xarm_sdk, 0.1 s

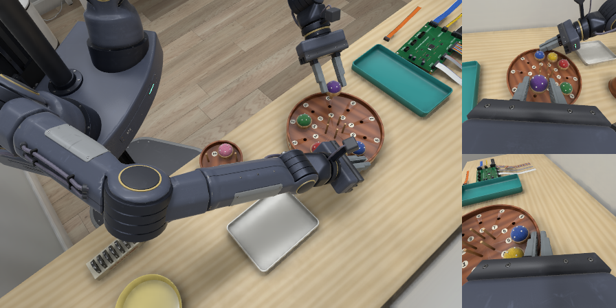R 737 2 47, 64 54 -55, 65 -76 1, 6. L 635 165 113, 48 -68 -56, -81 -58 1, 38. Camera 611 -417 760, -22 45 -87, 95 29 -10
right.set_servo_cartesian([737.3, 1.7, 46.5, 179.5, -57.0, 41.0])
right.set_gripper_position(49)
left.set_servo_cartesian([634.6, 165.1, 113.0, 179.0, -56.2, -53.5])
left.set_gripper_position(296)

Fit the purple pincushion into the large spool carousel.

right.set_servo_cartesian([739.0, 1.8, 46.4, 179.7, -56.9, 40.5])
right.set_gripper_position(0)
left.set_servo_cartesian([635.7, 169.1, 90.0, 179.7, -56.2, -53.4])
left.set_gripper_position(224)
